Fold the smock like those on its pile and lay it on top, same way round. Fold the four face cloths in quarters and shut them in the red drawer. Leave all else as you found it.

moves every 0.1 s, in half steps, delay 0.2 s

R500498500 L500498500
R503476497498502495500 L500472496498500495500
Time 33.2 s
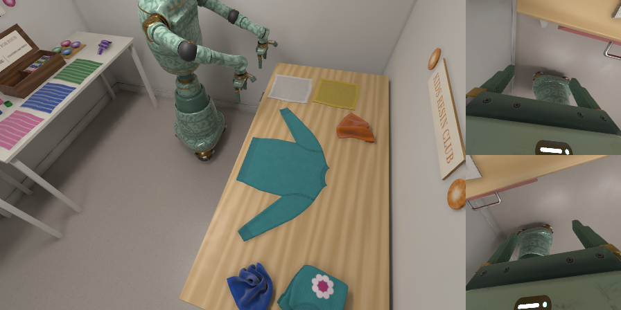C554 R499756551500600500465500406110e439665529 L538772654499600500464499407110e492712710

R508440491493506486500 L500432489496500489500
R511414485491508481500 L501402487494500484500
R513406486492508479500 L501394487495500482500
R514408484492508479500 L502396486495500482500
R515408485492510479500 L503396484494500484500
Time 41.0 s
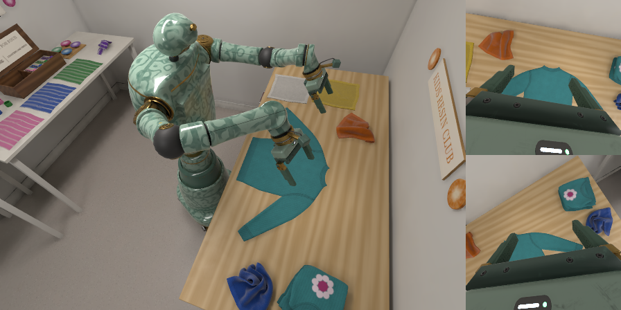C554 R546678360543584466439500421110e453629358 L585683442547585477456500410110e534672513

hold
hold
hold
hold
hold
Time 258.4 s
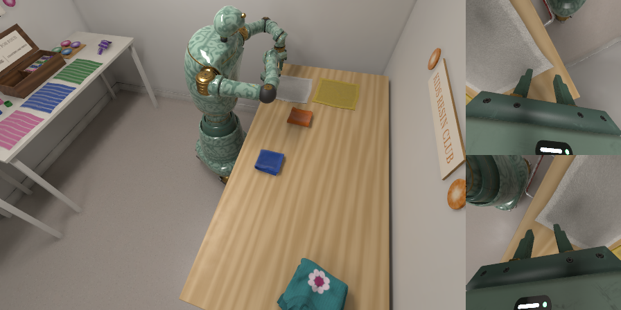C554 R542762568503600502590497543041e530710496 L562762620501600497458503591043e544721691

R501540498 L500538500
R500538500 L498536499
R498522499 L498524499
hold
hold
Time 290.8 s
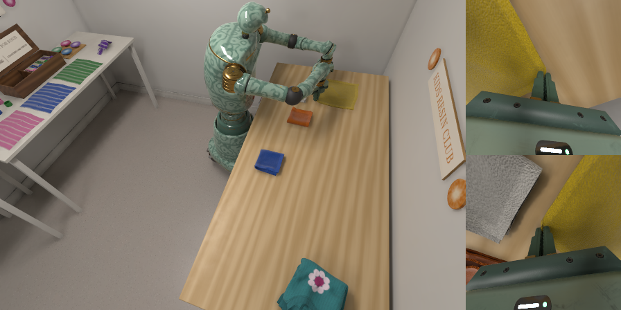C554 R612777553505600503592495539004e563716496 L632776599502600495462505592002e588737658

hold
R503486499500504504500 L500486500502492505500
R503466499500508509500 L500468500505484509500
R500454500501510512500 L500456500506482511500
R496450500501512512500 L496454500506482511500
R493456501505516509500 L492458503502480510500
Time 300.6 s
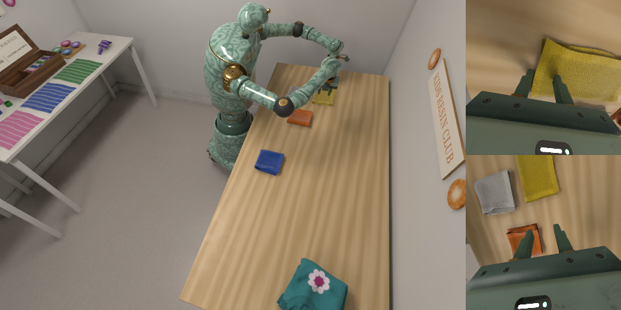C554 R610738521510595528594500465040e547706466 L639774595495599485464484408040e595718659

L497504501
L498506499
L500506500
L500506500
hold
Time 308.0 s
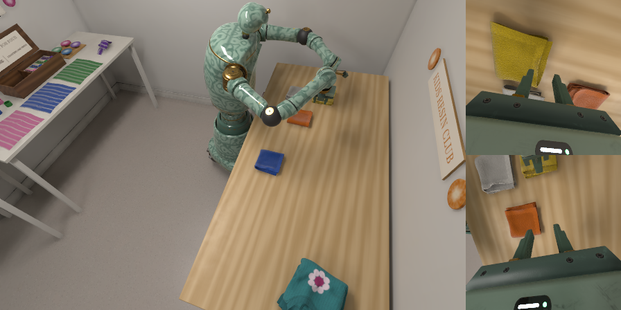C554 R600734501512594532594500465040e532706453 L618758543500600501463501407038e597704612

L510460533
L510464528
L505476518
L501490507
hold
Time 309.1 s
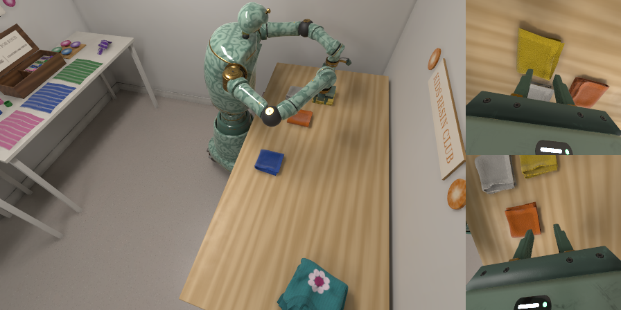C554 R600734501512594532594500465040e532706453 L622747551500600500463500407041e598697620

B498475496
B498466495
B497459494
B497453493
B497448493
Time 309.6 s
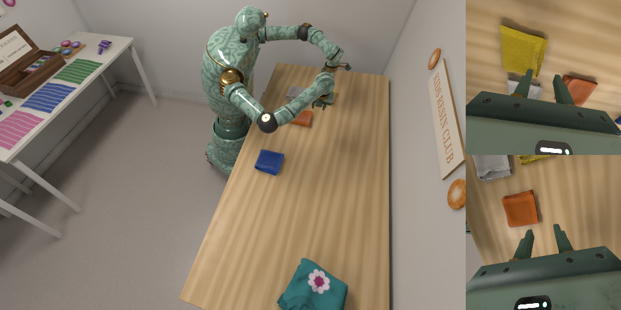C554 R594734488512594532593500464040e527706443 L617747538500600500462500408041e595697609

B497444492
B496441492
B496440491
B496440491
B496442491
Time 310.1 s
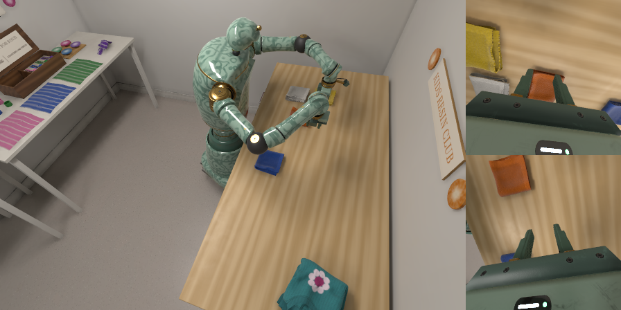C554 R582734457513594532592500462040e513706415 L606747506500600500459500409041e587697580

B496444492
B496449493
B497455494
B498461494
B498468495
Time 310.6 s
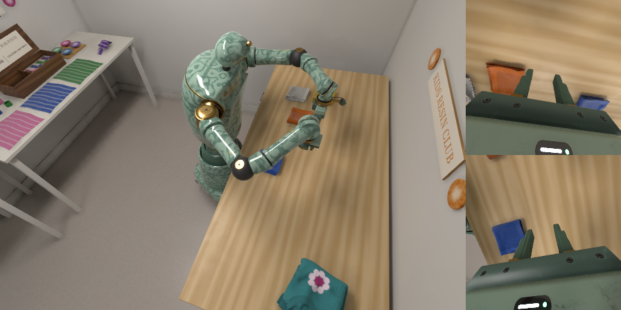C554 R568734426514594531591500459040e498706386 L593747475500600500456500410041e576697548

B498476497
B499485498
hold
hold
hold
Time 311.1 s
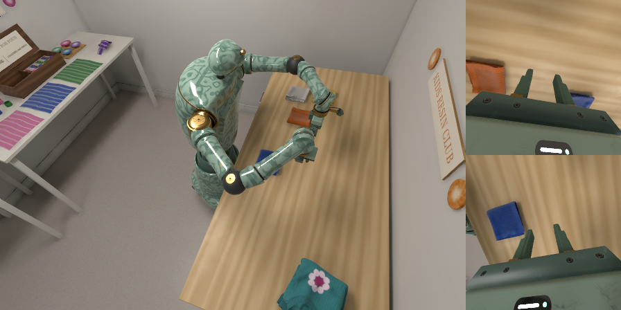C554 R561734412515594531591500458040e490706371 L587747461500600500455501411041e570697532

hold
hold
hold
hold
hold
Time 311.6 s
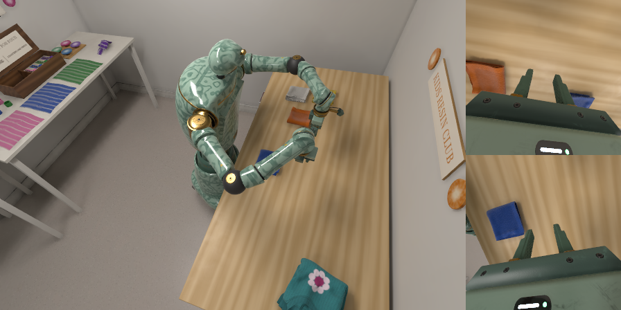C554 R561734413514594531591500458040e489706371 L588747461500600500455500411041e570697532

R497490501e497492501 L497490501e497490501
R497478501e497480503 L497478501e491474500
R497464501e495464507 L497464501e486460498
R497456501e494456508 L497454501e484452497
R497450501499500497500e494452508 L497450501499500497500e484452497
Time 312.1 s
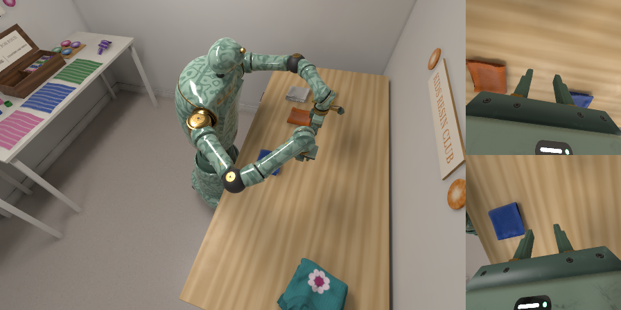C554 R561731413514594531591500458040e489704371 L588744461500600500455500411041e570694532

R497450501e493452510 L498450499e482454496
R497452501e495450511 L498452499e481456494
R499456502e495452511 L499456502e481458494
R500458500e495452511 L501458503e483458495
R500458500e495452511 L500458500e482458492
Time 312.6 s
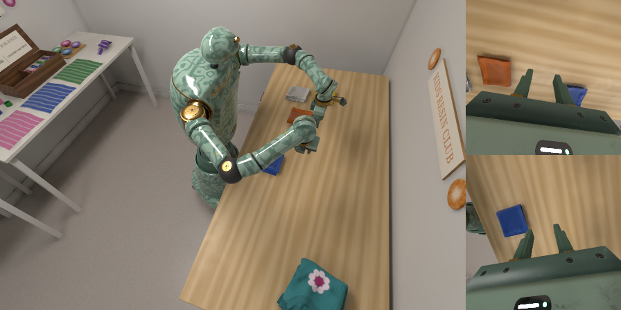C554 R561718413515594531591499458040e488691374 L587731461501600500455500411041e565682531

R497454501e495450511 L498454499e482458492
R499454502500500500500e495448511 L497452501e482458492
R500454500e495448511 L499454502e484458493
R500454500e496448509 L500454500500500500500e482458490
R500456500e496452509 L500456500e484460491
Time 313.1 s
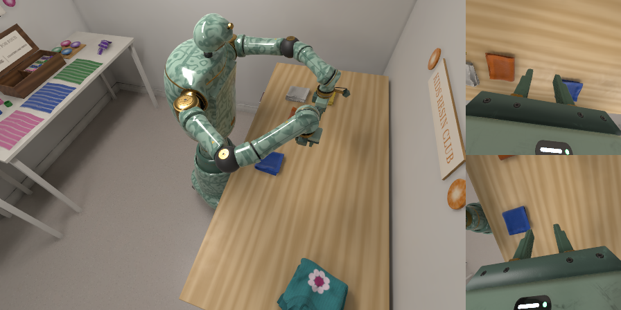C554 R561706413515594531591499458040e486677377 L587719461501600500455500411041e560670529

R500458500e498454510 L500460500e486464492
R499462502e496456509 L500460500e486466492
R499462502e496454509 L499462502500500500500e484468491
R498466499e496456509 L499466502e484470491
R500478500500500500500e497466507 L500478500e489480491
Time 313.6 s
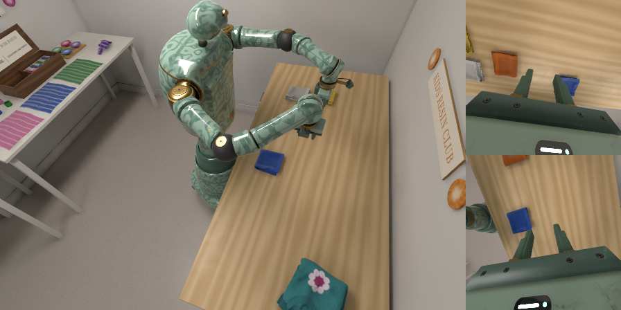C554 R561695413515594531591499458040e485665379 L587708461501600500455500411041e556660527

R500490500 L500490500500500500500e495494491
R500498500
hold
R500496500500500500500 L500496500
hold
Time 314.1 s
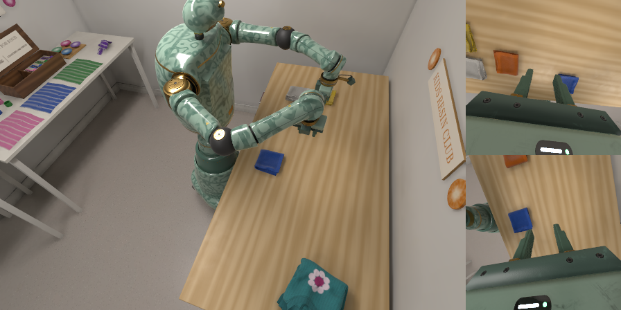C554 R561692413515594531591500458040e485658380 L588705461500600500455500411041e553656525

L497498503
R499498502 L493510530500506500500
L485526563501510498500
L480534585499514497500
L478536591499516497500
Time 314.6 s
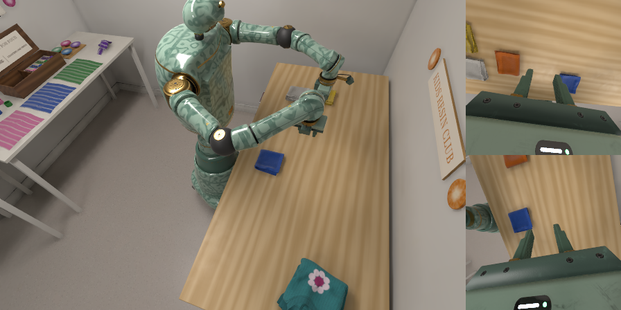C554 R561692412515594531591500458040e485658381 L587706465501600500453501412041e555657528

L478536591500516500500
L477536588503514499500
L477536588501514498500
L479536589501516498500
L479536589501516498500
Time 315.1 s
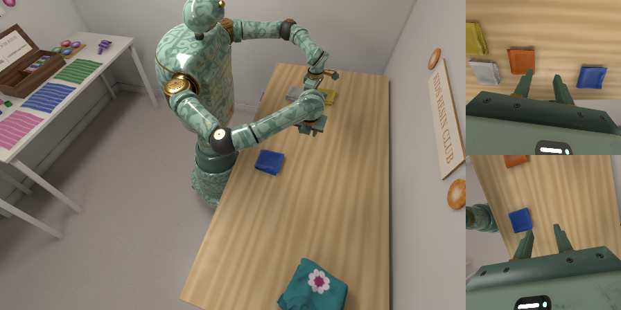C554 R561692413515594531591500458040e485658381 L582716488504600499442502419041e560663556

L479536589501516498500
L479534587501514498500
L479534587500514500500
L478534586501514498500
L478536586501516498500
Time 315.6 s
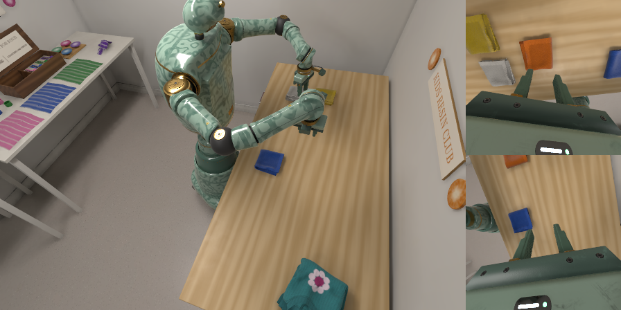C554 R561691413515594531591500458040e485658381 L577725511506600498431503428041e556670581

L479536587501516498500
L480534585501514498500
L480534585499514497500
L478534584499514497500
L469532580501518494500
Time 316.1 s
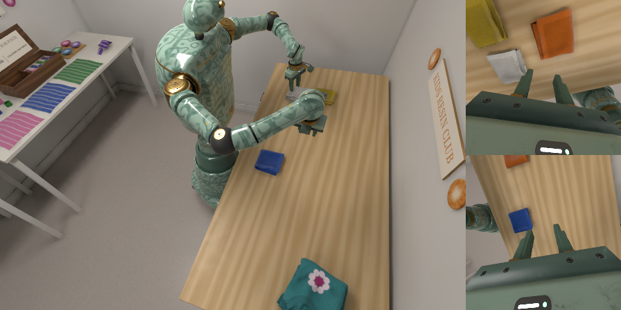C554 R561691413515594531591500458040e485658381 L571736536509600497421505439041e542674607

L459530574503524488497
L454528570502526486500
L453528567502526486500
L451530566502526486500
L451530566502526486500
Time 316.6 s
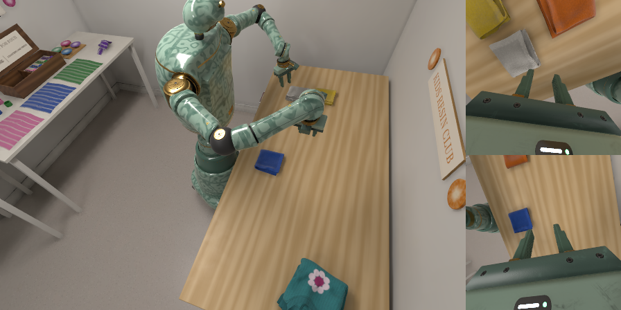C554 R561691413515594531591500458040e485658381 L562744556518598495411514457038e524669623

L453528567502526486500
L453528567502526486500
L453528567502526486500
L453528567502526486500
L453528567502524486500
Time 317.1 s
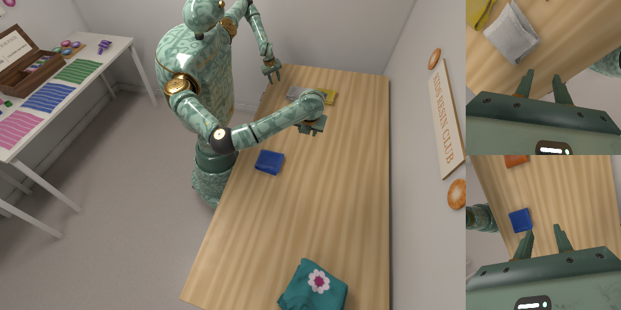C554 R561691413515594531591500458040e485658381 L549753574530595491406527480038e507657632

L454528565502524486500
L456536551503524484500
L462548531503520479500
L467552521503516477500
L468552519504516476500
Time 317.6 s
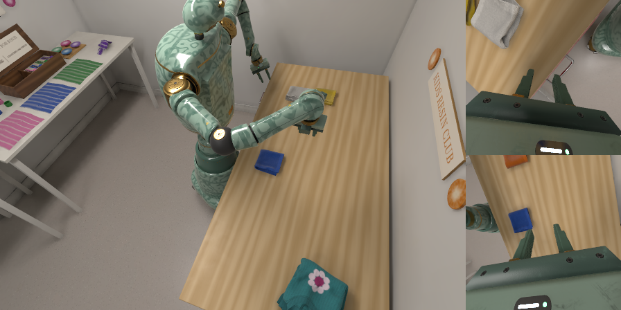C554 R561691413515594531591500458040e485658381 L538761588540591486408540499038e499651634

L467552521504518476500e537546490
L468552519504518476497e555554485
L466552518504518476497
L468550519504518476500
L468550519503518477500e526580476
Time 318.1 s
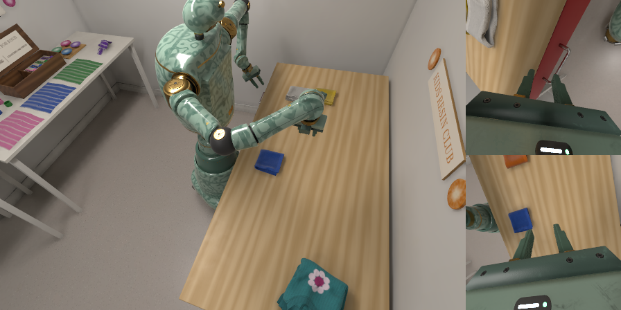C554 R561691413515594531591500458040e485658381 L530775593556580481420559514035e506663632

L469548517503516477500e504580480
L475534513503510484500e495556487
hold
hold
L498500499
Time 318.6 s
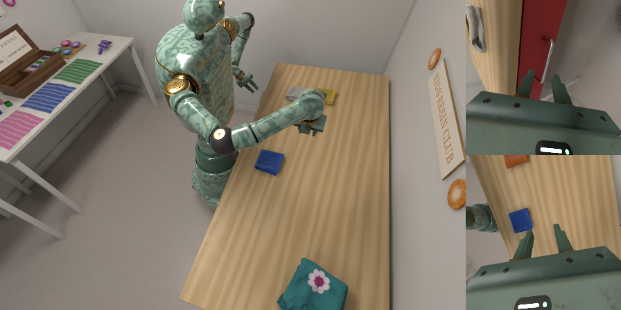C554 R561691413515594531591500458040e485658380 L523787597567569474435572524035e512682627

hold
L500500500500500500497
L507510499500500500497
L513522495
L518530495
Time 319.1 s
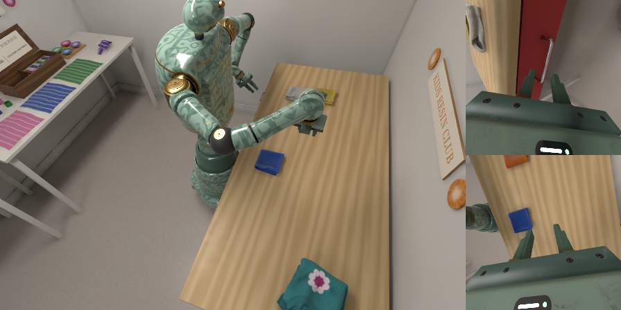C554 R561691413515594531591500458040e485658381 L523787597567569475435572524032e512682627

L518530495499500502496
L518530495
L518530493
L520528494
L521526492
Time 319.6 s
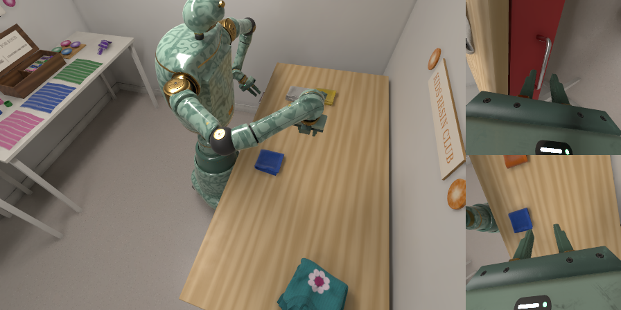C554 R561691413515594531591500458040e485658381 L527795595567570474435572524028e513688624

L523524493
L524522491502500501497
L516514494
L505506498
hold
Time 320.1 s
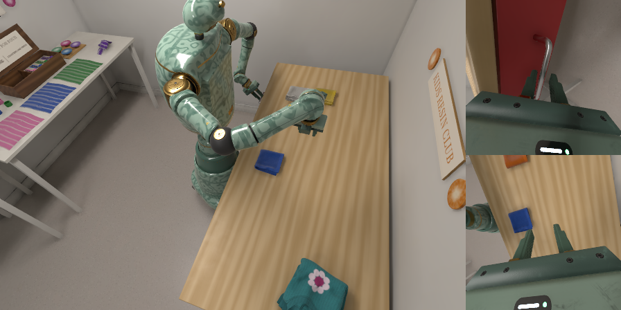C554 R561691413515594531591500458040e485658381 L533802593567570475434571524025e515693620

L497498501500500500475
hold
L493504501
hold
hold
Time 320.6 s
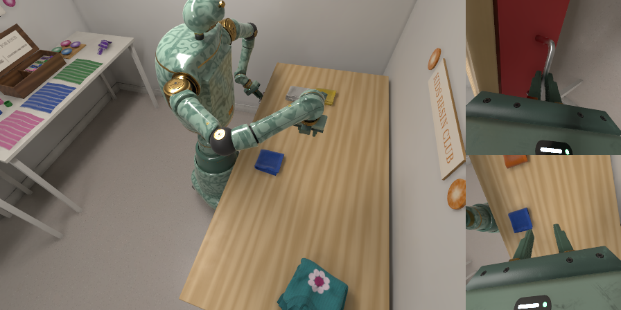C554 R561691413515594531591500458040e485658381 L534801593567570475435572524009e515694620

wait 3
L492504503
L489504504
L487504505
L482504505
L477504507
L469504511
L464504513
L459504515
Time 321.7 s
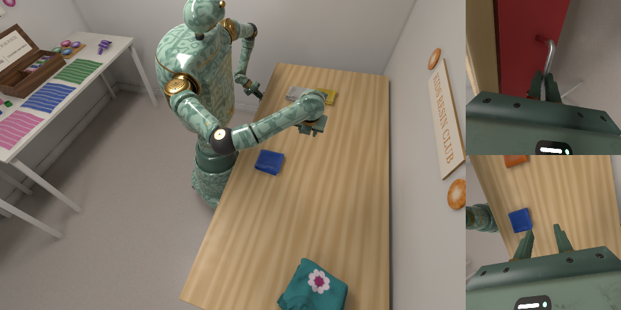C554 R562692413515594531591500458040e485658380 L534801593568569475435572523009e515694620

L456504516
L451504518
L445504520
L440504522
L438504523
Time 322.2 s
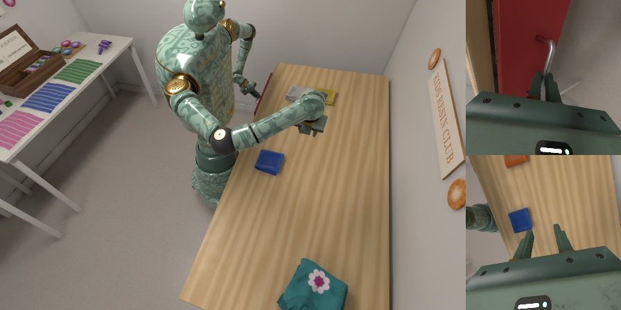C554 R562692413515594531591500458040e485658380 L528801595568569475435573523009e513695621

L435504524
L434504526
L432504525
L432504527
L432504525
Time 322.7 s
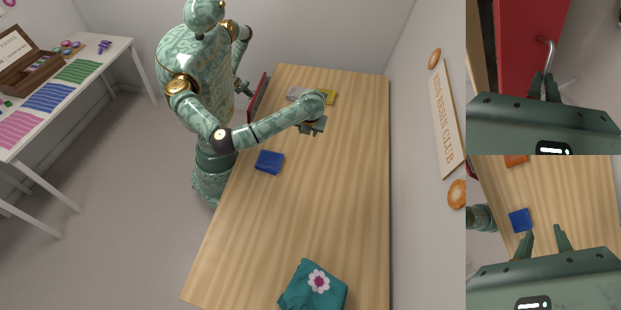C554 R562692413515594531591500458040e485658381 L516801599568568475436573523009e508698621

L434504526
L437504525
L439504524
L445504522
L449504521
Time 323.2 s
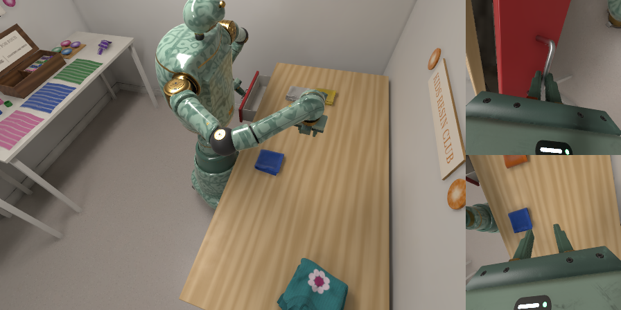C554 R561692413515594531591500458040e485658381 L503801604568568475436573523009e501701622

L453504519
L460502517
hold
L481502509503500503500
hold
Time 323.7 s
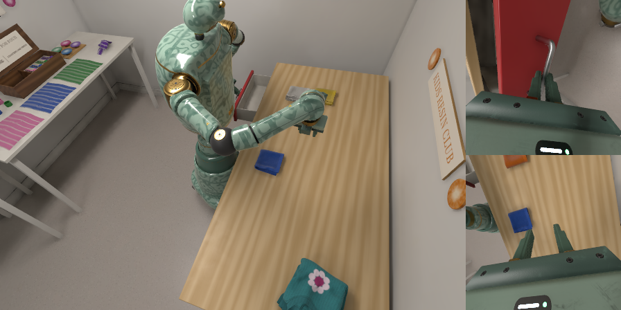C554 R561692413515594531591500458040e485658381 L493801608568569475435573523009e496703622

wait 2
L483502508
L480502511
L475502511
L475502513
L475500513
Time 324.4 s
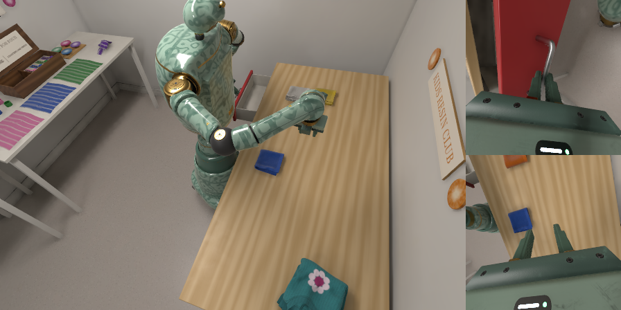C554 R562692413515594531591500458040e485658381 L493801608568569475435573523009e495703622

L475500513
L473500512
L473500512
L473500512
L475500513
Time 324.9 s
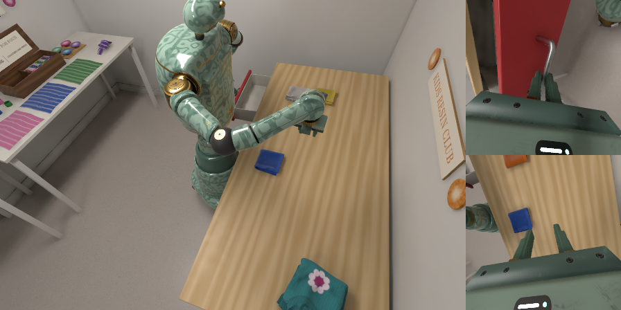C554 R562692413515594531591500458040e485658380 L490801609568568475435573523009e494704621

L475500513
L475500513
L473500512
L473500512
L475500513
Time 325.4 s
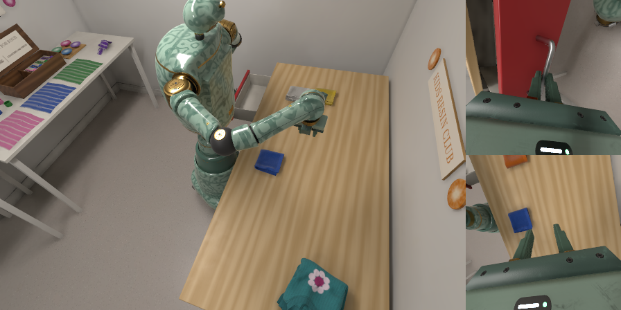C554 R561692413515594531591500458040e485658381 L487801610568568475435573523009e492705621

L475500513
L475500513
L475500513
L475500513
L473500512
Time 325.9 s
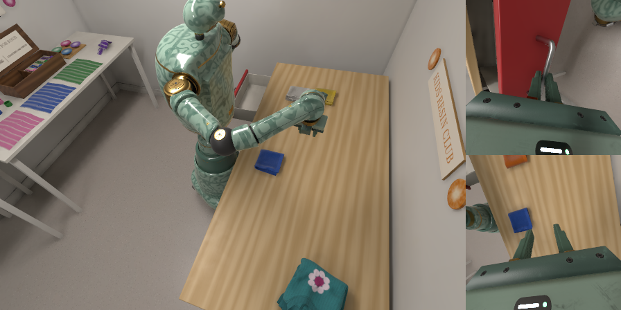C554 R562692413515594531591500458040e485658381 L484801611568568475435573523009e489705621

L473500512
L475500513
L475500513
L475500513
L475500513
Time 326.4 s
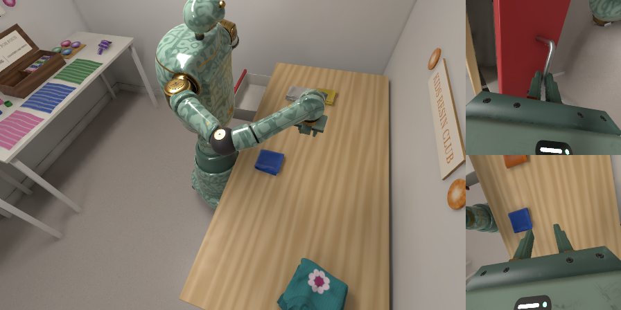C554 R561692413515594531591500458040e485658381 L481801612568568475435573523009e487706621

L475500513
L475502513
L475502513
L475502513
L475502513
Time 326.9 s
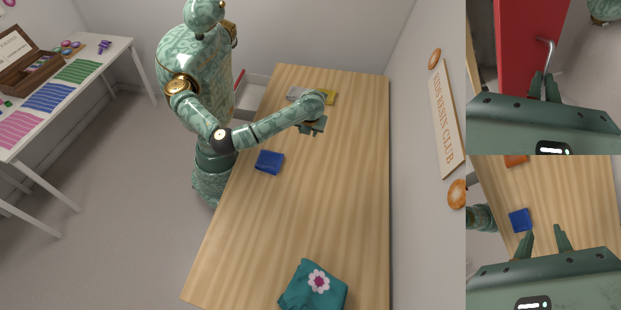C554 R561692413515594531591500458040e485658381 L478801613568568475435573523009e485707620

L475502513
L475502513
L475502513
L475502513
L475502513
